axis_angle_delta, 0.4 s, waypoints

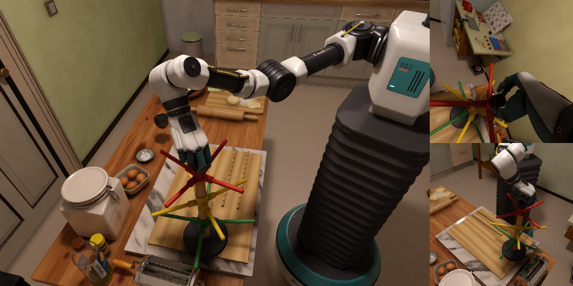R 619 -343 1177, 1 0 -100, 40 92 0, 34, tips 15 22 125, 24 71 125, 6 71 126, -10 41 66, -21 39 60. Base. Camera 973 15 1712, -56 -47 -69, -62 78 -3

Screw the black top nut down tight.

position: -0.1 0.0 0.0; rotation: 0.03 0.07 -1.00 1.1; gripper: 2.2; thumb: 0.0 0.6 0.0; index: -0.1 -0.5 0.0; middle: 0.0 -0.6 0.0; ring: 0.0 0.0 -0.1; little: 0.0 0.0 0.0
base: 0.0 0.0 0.0
